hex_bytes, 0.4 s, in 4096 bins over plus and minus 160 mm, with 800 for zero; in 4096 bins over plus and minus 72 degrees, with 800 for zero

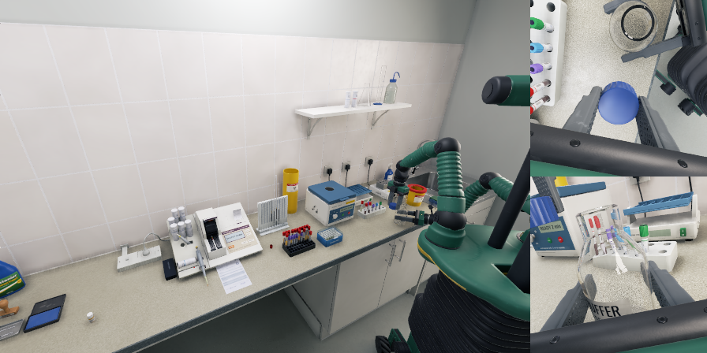R 847 883 1349, -84 14 53, 54 0 84, 69. L 779 786 1301, 0 100 1, 41 1 -91, 45. Base. Camera 1787, 0 41 91, 100 1 0

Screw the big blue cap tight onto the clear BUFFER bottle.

80080080080080080075D9DD8116AE7FE7FE5E6AD6800800800
